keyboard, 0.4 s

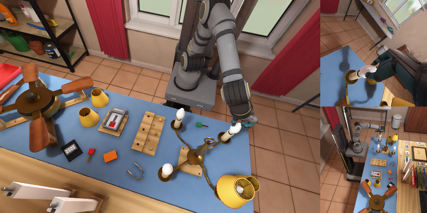R 337 498 254, 0 100 0, 98 1 -18, 11, tips 12 22 104, 13 56 105, 5 36 59. Base. Camera 1511, 5 83 55, 100 -6 0

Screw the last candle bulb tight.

> a1 f1 e41 x11 middle 0 0 -3
